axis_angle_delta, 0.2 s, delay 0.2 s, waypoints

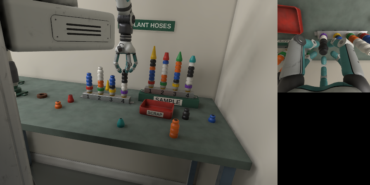R 492 236 1047, 0 0 -100, 35 94 0, 45, tips 0 -32 142, 28 -9 145, 18 24 145, -17 24 145, -28 -9 145. Base. Camera -85 -428 1231, 68 65 -33, 70 -71 6

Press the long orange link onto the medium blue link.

position: 0.0 0.0 -0.1; rotation: -0.14 0.05 -0.99 0.5; gripper: 4.5; thumb: 0.0 0.2 0.4; index: 0.2 -0.1 0.2; middle: 0.1 0.2 0.2; ring: 0.0 0.0 0.2; little: -0.2 -0.1 0.2
base: 0.0 0.0 0.0
